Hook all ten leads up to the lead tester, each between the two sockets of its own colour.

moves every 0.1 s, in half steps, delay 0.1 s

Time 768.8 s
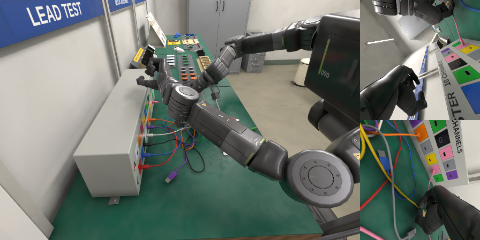C534 R506607441497590544400500492000t517538606i519552608m506545566r490542558l478541553e567557493 L467554397409498542459523412010t517471606i517435608m506457575r490460566l479461560e559572307

Rm500500498l500500499
R508502500
R513504500
hold
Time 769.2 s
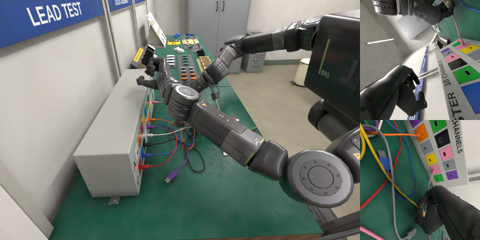C534 R506608441497590544400500492000t517538606i519552608m506545563r490543556l478542551e567557493 L467554397409498542459523412010t517471606i517435608m506457575r490460566l479461560e559572307

hold
hold
R506494498502496499500t501507497
R506488498502492499500t502509496i502491495
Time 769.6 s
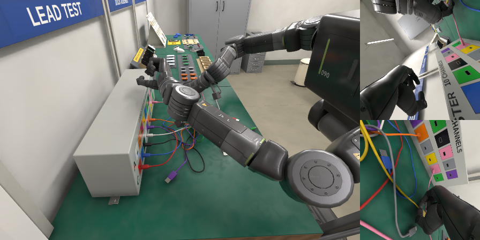C534 R507608441496590544400500492000t517538606i519552608m506545563r490543556l478541551e568557493 L467554397409498542459523412010t517471606i517435608m506457575r490460566l479461560e559572307

R504486499500488500500
R503490497500484500500t501507497i501493496
R505494494500476500500t501504498i501495497l501500500
R506496492500470500500m500500501
